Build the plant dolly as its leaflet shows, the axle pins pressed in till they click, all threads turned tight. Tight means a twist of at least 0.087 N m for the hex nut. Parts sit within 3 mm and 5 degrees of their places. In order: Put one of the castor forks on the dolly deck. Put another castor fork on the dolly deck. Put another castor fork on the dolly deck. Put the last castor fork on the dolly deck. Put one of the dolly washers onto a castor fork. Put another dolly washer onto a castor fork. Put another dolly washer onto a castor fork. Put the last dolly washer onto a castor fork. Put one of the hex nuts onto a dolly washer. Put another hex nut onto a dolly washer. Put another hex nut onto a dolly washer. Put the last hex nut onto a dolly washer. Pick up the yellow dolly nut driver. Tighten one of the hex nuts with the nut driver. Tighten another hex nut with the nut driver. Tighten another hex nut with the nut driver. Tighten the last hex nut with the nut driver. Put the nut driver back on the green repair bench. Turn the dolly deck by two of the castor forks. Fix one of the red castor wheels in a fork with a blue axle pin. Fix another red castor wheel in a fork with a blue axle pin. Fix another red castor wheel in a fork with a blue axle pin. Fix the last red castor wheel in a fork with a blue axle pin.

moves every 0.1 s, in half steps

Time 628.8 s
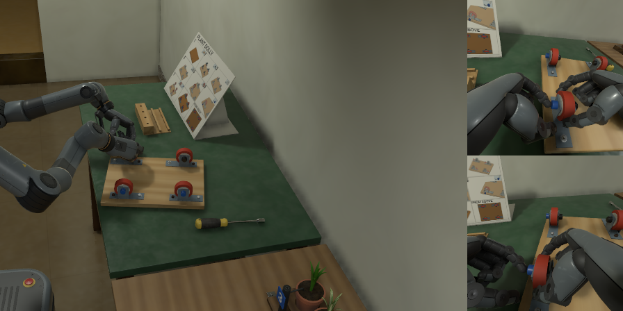C536 R432794646497580560600507495033t512512623i526579625m506545564r486543556e393746529 L426792656510569428405484472015t517475624i526431625m506456575r487460566e312773660

hold
Li499506499
hold
R496500513 L503502477i499507499
R497500508 L503502483
R497500506 L503502492
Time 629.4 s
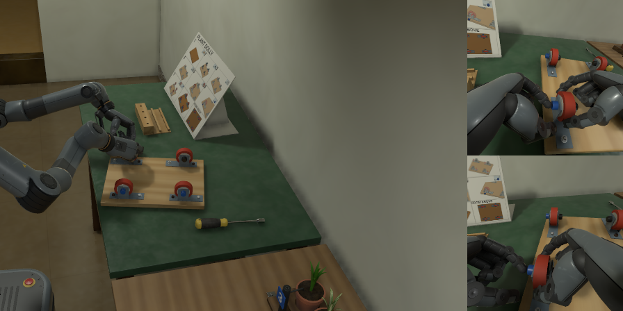C536 R432794646497580560600507495033t512512623i526579625m506545564r486543556e393746529 L426793656509568428405484473014t517475624i525433625m506456575r487460566e313773661

R497500503 L501502499
R497500500 L500502506i499505498
R499500499 L500502514
R499500499500496500500 L500500514i500499500
L499500507i500496501
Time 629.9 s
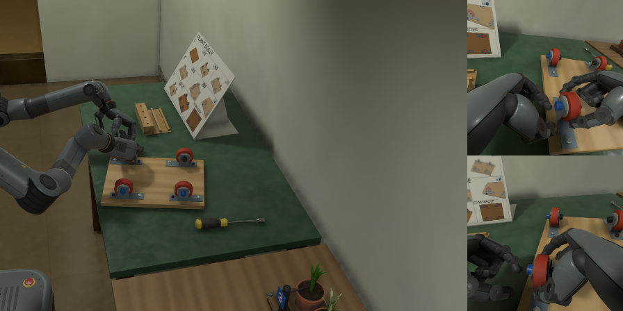C536 R432794645496579561600507496033t512512623i526579625m506545564r486543556e393746528 L426793658507568427404484476011t517475624i525438624m506456575r487460566e314772663

R499500501 Li500496501
Li500497501
Rt506534492i497467490
R499500499t502512499i499488498 L500500500i500499500
Rt500499500i500501500
Ri500501500
